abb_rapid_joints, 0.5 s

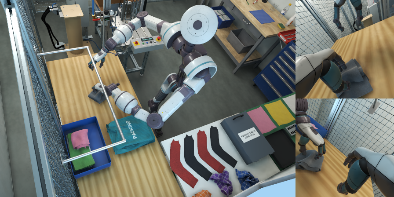R joints 19 69 -28 114 44 -38 27, 613 -373 162, 23 7 -97, 93 28 24, 71, tips 21 13 154, 30 103 154, 5 104 155. L joints 60 21 -79 89 48 -44 13, 644 -163 55, 5 -9 -100, -55 83 -10, 46, tips 21 -25 153, 30 -91 155, 6 -91 154. Torso joints 569. Base. Camera 949 876 1669, -36 -44 -82, -90 39 19
T_ROB_R: MoveAbsJ [18.9,68.5,-28.4,114.1,44.0,-37.8,27.0], vmax, fine, tool0;
T_ROB_R: g_MoveTo 70.7;
T_ROB_R: Set_thumb [21.2,12.5,153.6];
T_ROB_R: Set_index [30.1,103.4,154.5];
T_ROB_R: Set_middle [5.5,103.8,154.5];
T_ROB_L: MoveAbsJ [60.2,21.1,-78.9,88.7,47.9,-44.2,13.2], vmax, fine, tool0;
T_ROB_L: g_MoveTo 45.8;
T_ROB_L: Set_thumb [21.4,-25.1,153.0];
T_ROB_L: Set_index [29.6,-91.4,154.5];
T_ROB_L: Set_middle [5.9,-91.4,154.2];
Set_torso [569.2];
Set_base [0.0,0.0,0.0];

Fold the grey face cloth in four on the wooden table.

T_ROB_R: g_MoveTo 70.8;
T_ROB_R: Set_thumb [21.3,11.8,153.2];
T_ROB_R: Set_index [30.0,103.3,155.2];
T_ROB_L: MoveAbsJ [59.9,19.9,-79.5,86.5,48.3,-44.5,12.3], vmax, fine, tool0;
T_ROB_L: g_MoveTo 46.3;
T_ROB_L: Set_thumb [21.5,-24.7,152.9];
T_ROB_L: Set_index [29.6,-91.8,154.5];
T_ROB_L: Set_middle [5.8,-91.6,154.3];
Set_base [0.0,0.1,0.0];
